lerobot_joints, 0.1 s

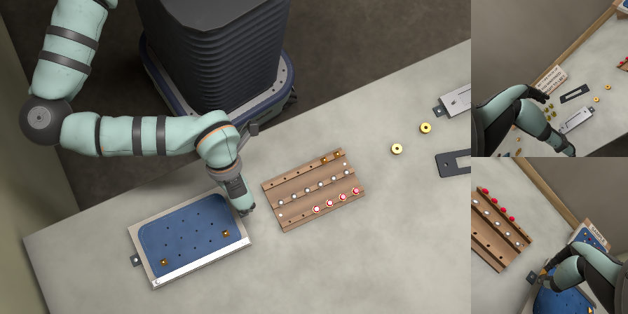R joints 56 67 -53 115 68 -90 99, 528 -251 63, 0 0 -100, 99 -16 0, 2, tips 13 28 104, 13 48 105, 6 37 55. L joints 77 82 -37 118 112 -107 88, 494 265 295, 0 0 -100, -100 0 0, 81, tips 13 10 103, 18 -89 104, 3 -90 105. Torso joints 220. Base. Camera 702 -375 1265, -21 13 -97, 54 84 0
{"right_j1.pos": 56.5, "right_j2.pos": 67.2, "right_j3.pos": -52.9, "right_j4.pos": 115.4, "right_j5.pos": 68.3, "right_j6.pos": -89.7, "right_j7.pos": 98.6, "right_grip.pos": 3, "right_thumb_x.pos": 12.9, "right_thumb_y.pos": 27.8, "right_thumb_z.pos": 104.3, "right_index_x.pos": 13.3, "right_index_y.pos": 48.5, "right_index_z.pos": 105.2, "right_middle_x.pos": 5.5, "right_middle_y.pos": 37.0, "right_middle_z.pos": 54.7, "left_j1.pos": 77.1, "left_j2.pos": 81.9, "left_j3.pos": -37.2, "left_j4.pos": 117.9, "left_j5.pos": 111.7, "left_j6.pos": -107.0, "left_j7.pos": 88.0, "left_grip.pos": 100, "left_thumb_x.pos": 12.7, "left_thumb_y.pos": 10.3, "left_thumb_z.pos": 103.3, "left_index_x.pos": 17.8, "left_index_y.pos": -89.0, "left_index_z.pos": 104.3, "left_middle_x.pos": 3.5, "left_middle_y.pos": -89.5, "left_middle_z.pos": 105.3, "t1.pos": 219.6, "forward.pos": 0.0, "left.pos": 0.0, "turn_left.pos": 0.0}

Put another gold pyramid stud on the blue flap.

{"right_j1.pos": 53.1, "right_j2.pos": 74.5, "right_j3.pos": -51.6, "right_j4.pos": 114.9, "right_j5.pos": 68.1, "right_j6.pos": -80.8, "right_j7.pos": 91.6, "right_grip.pos": 0, "right_thumb_x.pos": 13.6, "right_thumb_y.pos": 37.9, "right_thumb_z.pos": 100.8, "right_index_x.pos": 15.0, "right_index_y.pos": 38.3, "right_index_z.pos": 101.4, "right_middle_x.pos": 5.5, "right_middle_y.pos": 37.0, "right_middle_z.pos": 53.4, "left_j1.pos": 77.1, "left_j2.pos": 81.8, "left_j3.pos": -37.3, "left_j4.pos": 117.9, "left_j5.pos": 111.6, "left_j6.pos": -107.1, "left_j7.pos": 88.0, "left_grip.pos": 100, "left_thumb_x.pos": 12.7, "left_thumb_y.pos": 10.3, "left_thumb_z.pos": 103.3, "left_index_x.pos": 17.8, "left_index_y.pos": -89.0, "left_index_z.pos": 104.3, "left_middle_x.pos": 3.5, "left_middle_y.pos": -89.5, "left_middle_z.pos": 105.3, "t1.pos": 219.6, "forward.pos": 0.0, "left.pos": 0.2, "turn_left.pos": 0.0}
